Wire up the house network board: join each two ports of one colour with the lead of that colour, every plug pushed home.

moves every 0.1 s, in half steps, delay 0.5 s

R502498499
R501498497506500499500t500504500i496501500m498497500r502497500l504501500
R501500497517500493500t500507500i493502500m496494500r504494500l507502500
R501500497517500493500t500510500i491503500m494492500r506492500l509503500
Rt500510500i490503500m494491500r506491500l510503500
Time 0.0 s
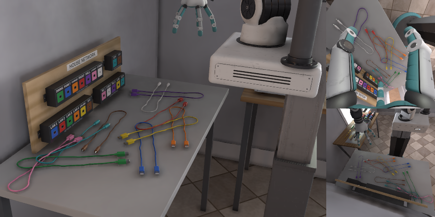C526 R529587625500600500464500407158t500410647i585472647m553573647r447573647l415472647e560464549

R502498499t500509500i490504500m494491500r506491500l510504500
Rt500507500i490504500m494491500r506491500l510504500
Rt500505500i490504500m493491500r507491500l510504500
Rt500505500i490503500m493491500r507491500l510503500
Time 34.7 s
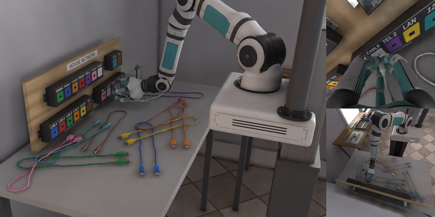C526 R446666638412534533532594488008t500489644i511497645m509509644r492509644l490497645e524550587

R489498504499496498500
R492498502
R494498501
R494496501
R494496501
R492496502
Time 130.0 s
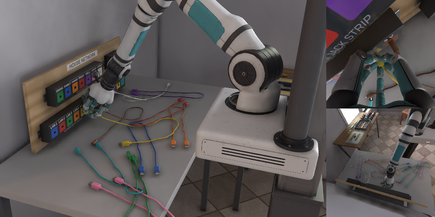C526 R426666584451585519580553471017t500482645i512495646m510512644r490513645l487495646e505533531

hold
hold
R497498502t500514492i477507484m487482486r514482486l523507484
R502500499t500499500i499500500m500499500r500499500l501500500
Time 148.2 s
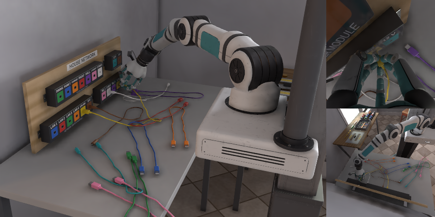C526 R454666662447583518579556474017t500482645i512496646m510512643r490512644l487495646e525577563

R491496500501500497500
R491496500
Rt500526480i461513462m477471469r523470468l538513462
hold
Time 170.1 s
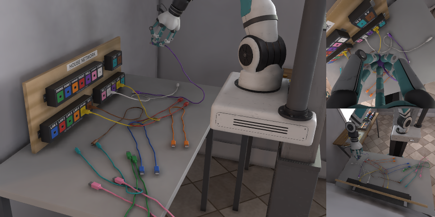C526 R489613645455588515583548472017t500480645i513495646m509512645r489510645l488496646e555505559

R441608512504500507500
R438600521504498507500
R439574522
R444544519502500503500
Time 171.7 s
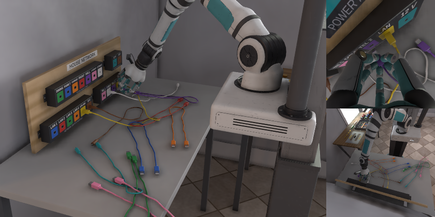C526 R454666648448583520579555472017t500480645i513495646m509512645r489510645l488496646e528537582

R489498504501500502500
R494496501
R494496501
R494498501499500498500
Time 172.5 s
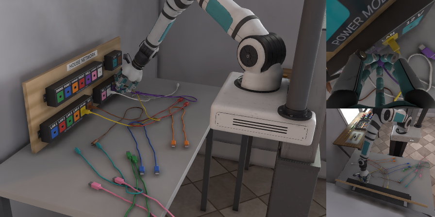C526 R450666650448583519578556472017t500481645i513495646m509512645r489510645l488496646e526540583

R492496502501500497500
hold
R492498502500500500500
hold
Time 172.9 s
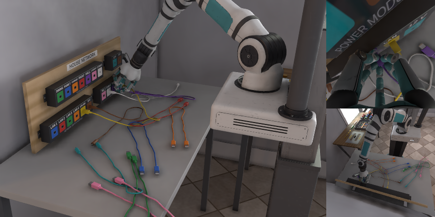C526 R449666650451585517580552472017t500481645i513496646m509512645r489510645l488496646e525541583

hold
R497498499t500526481i462512464m478469467r525471467l538512463
R501498497t500518489i473509478m484478481r518480480l526508478
R503498496502500508500t500505498i494502494m496495496r506497496l504501494
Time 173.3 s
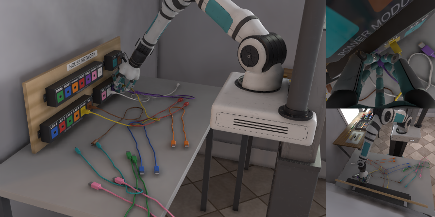C526 R448666651451586517581551472017t500481644i513496646m509513645r489510645l488496646e525542583

R504500495506500515500t500497501i508498500m504505501r498508501l491497500
R506500494508500518500t500496502i509497501m505506502r498509502l490497501
R507500496506500519500t500495502i509497501m505507502r497509502l489496502
R507502496507500521500t500496502i505498501r498505502l494498502
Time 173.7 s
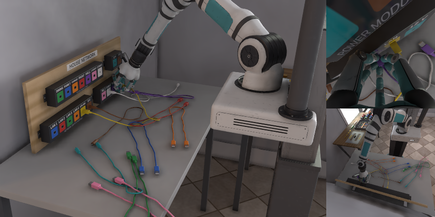C526 R449666650451586517581552472017t500481645i513496646m509512645r489510645l488496646e525541582

R508502498508500523500t500499501i501499501m501501501r499501501l498499501
R508502498508500523500i499500500r500499500l501500500
R508502498511500528500m499499500
R510504497512500534500
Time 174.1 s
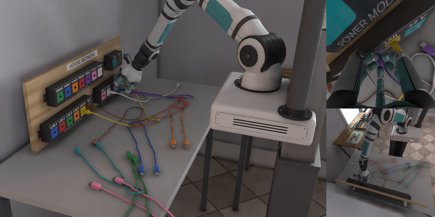C526 R449666650441578521573563474028t500477646i521493646m513518646r487518646l479493646e527540583

R511504499513500536500
R509504500512500534500
R508502498508500523500t500501499
hold
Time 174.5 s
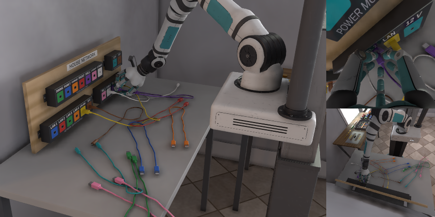C526 R450667650428564525561576478031t500476647i522493647m514519647r486519647l477493647e529542586

hold
hold
hold
Rm499500500
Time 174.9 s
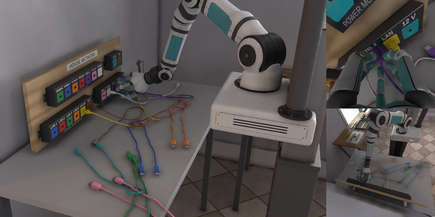C526 R451667650416544530542590485031t500477647i522493646m514518647r486519647l478493647e530549591

Rt500503500i497501500m498497500r502497500l504501500
Rt500504500i496502500m497496500r503496500l505502500
Rt500504500i496502500m497496500r503496500l505502500
Rt500504500i495502500m497496500r503495500l505502500
Rt500504500i495501500m497496500r503495500l505502500
Rt500504501i495501500m497496500r504495500l505502500
Rt500504501i495501500m497495500r504495500l506502500
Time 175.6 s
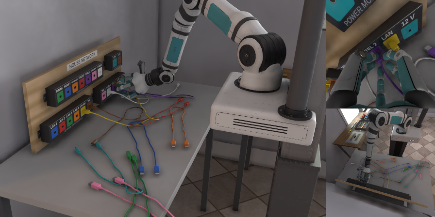C526 R451667650415544530541590485026t500480646i520493647m512517647r487517647l480493647e530549591

Rt500499500i499500500m496495500r504495500l504501500
Ri500500499m496495499l501500499
Rm497496499r501499499
Rt500517491i478507486m487483486r513482485l523507485
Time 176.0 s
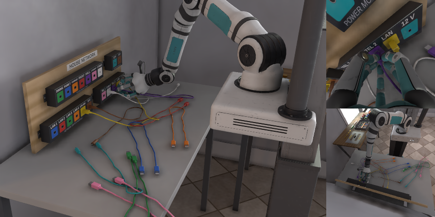C526 R451667650415544530541590485015t500484647i516495647m509512647r491512647l485495647e530549591

Rt500531480i462512469m478470467r523469466l539513467
Rt500538469i454515451m473463448r528462448l547515448
Rt500536470i455513452m474464449r526464451l546514449
Ri457511455m475464450l545512450
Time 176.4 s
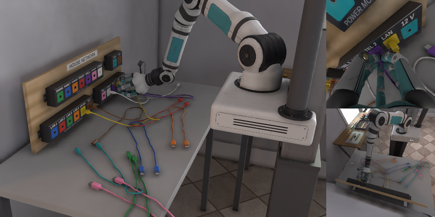C526 R451667650415544530541590485011t500483647i516495647m507509648r493509648l486495648e530549591

Rl545512451
R496498497t500534471
R495498498
R491496500
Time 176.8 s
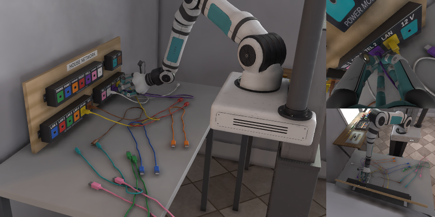C526 R451667650415544530541590485003t500488645i512500645m504508646r497507645l489498646e530549591

R488496502
R481494504
R474494507
R466492510
R463490511
R462490514
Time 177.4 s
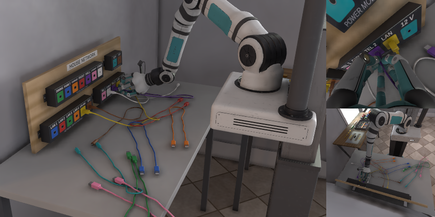C526 R451667650415544530541590485004t500488645i512500645m505508646r497507645l489498646e530549591

R462490514
hold
hold
R474492510t500530475i460509461m476465455r522466458l542510457
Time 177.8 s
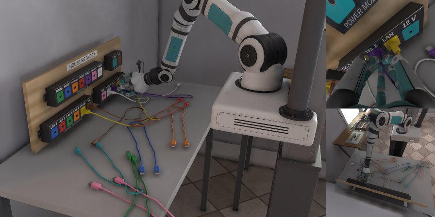C526 R450666650416545530542589484004t500489645i512501644m505509646r497508645l489499646e529549590

R483494507t500515488i476504481m486479478r512480480l525505479
R494496501t500496499i500496498m502501496r496502498l500497497
R503498496t500488502i510493502m508509500r490510502l490494501
R506496494t500487503i512492503m510510501r489512502l488493501
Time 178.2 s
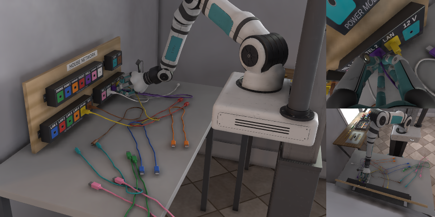C526 R450666650416546530543589484004t500489645i512502644m505509647r497508645l489499646e529549590

R509494495t500488503i512491504m511510502r490511503l488494502
R515492494t500496501i507493503m507508502r496505501l495498501
R523488492499500498500t500501500i501497501r500501501
R532472487495500482500i498500500r501499500
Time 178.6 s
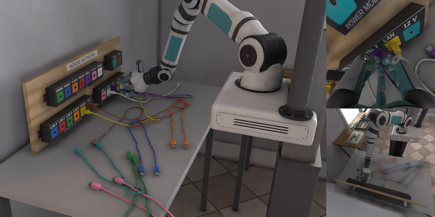C526 R450666650416545530542589485008t500487644i513502643m505511645r495509644l487498645e529549590

R543454483488500466500l501501500
R564446478485500460500m499499500
R580454483487498464500m497497500
R574480523491494471500
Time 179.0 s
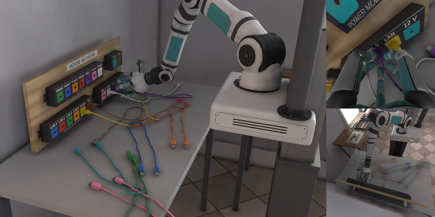C526 R452665649415544530541590485035t500475647i525492647m516521647r485520646l477492647e531547590

R558506568493492479500m497497499
R547520593494490481500
R538518598495488482500
R519514597496490484500
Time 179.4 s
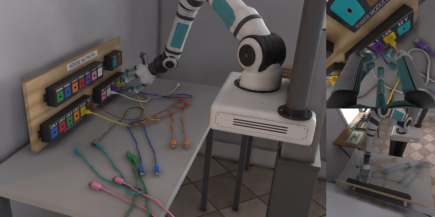C526 R463657645428564525561576478033t500477647i523492647m517522647r486519647l478493647e538529582

R499514590497492486500
R480522559499494489500
R472528527
R478526505
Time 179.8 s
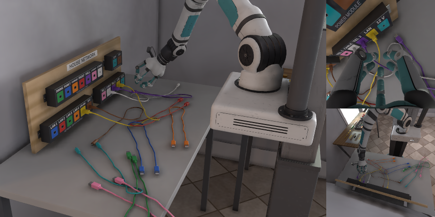C526 R475659660438576517574564479031t500477647i522493647m514519646r486519647l478493647e543535590

R492518498
R501510497
R502502499
hold
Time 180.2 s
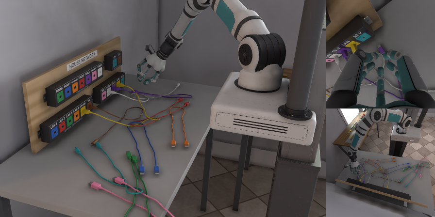C526 R474664676444582512580557482030t500477647i522493647m514519646r486519647l478493647e541549596

hold
hold
R490514499500498500500
R480530502500496500500
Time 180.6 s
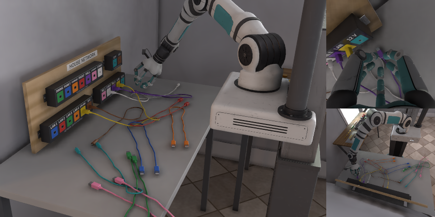C526 R472668677444582512580557482030t500477647i522493647m514519646r486519647l478493647e540552597

R482536501
R488528500
R492518498
R496510497
hold
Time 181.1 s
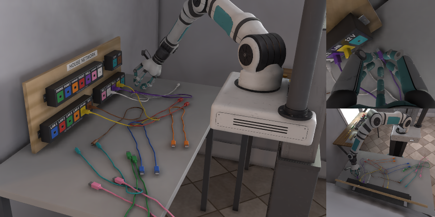C526 R470671677444582511580557483030t500477647i522493647m514519646r486519647l478493647e539556598

hold
hold
R503504496t500504500i496501500m498498500r501500501l504501500
R505504497t500505500i495502500m497496500r502498501l505501500
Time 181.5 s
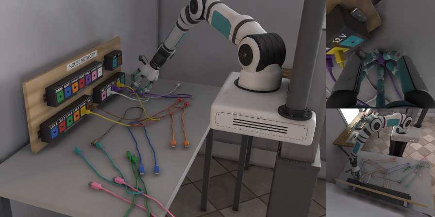C526 R468676678444582511580557483029t500477647i522493647m514519646r487518646l478493647e537560599

R507506496t500505500i495502500l505502500
R508506498t500505500i495502500m497496500r503499501l505502500
R511504499t500504500i495502500m497496500r503500501l505502500
R515500503501502502500r504500502
R531494510501506502500t500507497i490503495m495493496r506497498l510503495
R547490515502508499500t500501500i499500500m499499500r502502502l501500500
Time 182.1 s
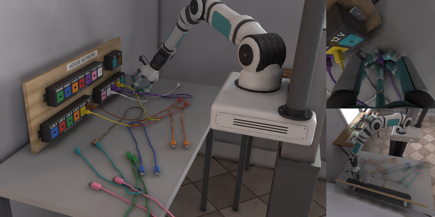C526 R469677677444582511580557483023t500481647i519494647m512517646r487514645l481494647e538561599

R558490518502510499500t500499500r501502501
R562492521500510500500l498499501
R564498521500512500500r500501500
R564498520500512500500
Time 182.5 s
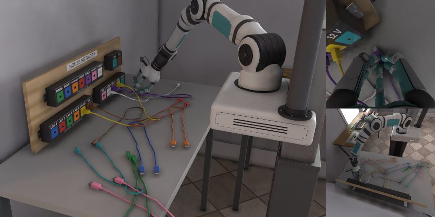C526 R471677678444582512580558483013t500485647i514496647m509512646r490509646l485495647e540560600

R564502520500512500500
R559506520500510500500
R537506509500506500500
R513502502
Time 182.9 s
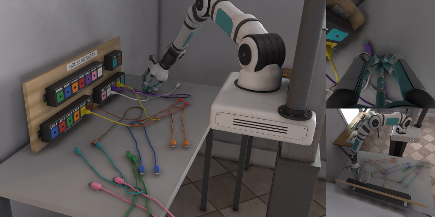C526 R484676683445582516579557477012t500486646i513496647m508512646r492511646l487495647e546557601

hold
hold
R497494499t500498500i502499499m502502500r498502500l498500500
R496492500t500495500i505498499m504506500r495506500l494499500
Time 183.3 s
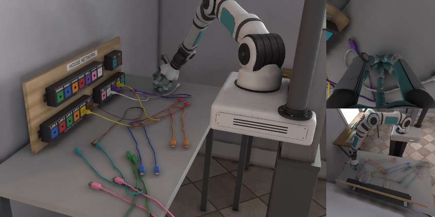C526 R497677687446582520576557470013t500485646i514496647m508512646r492512646l487495646e551557603

R494488501t500492500i508497500m506508500r494507500l492498500
R496486500m504506500
R497478499r498503501
R501472497
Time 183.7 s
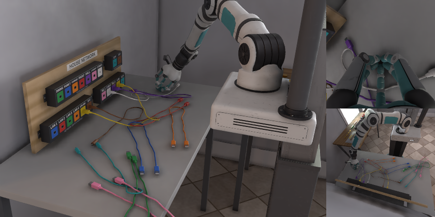C526 R497678688446582521576557470012t500485646i514496647m508511646r492511646l487495646e551557603

R501462497i501500500
R501456497
R501464497
R501478497
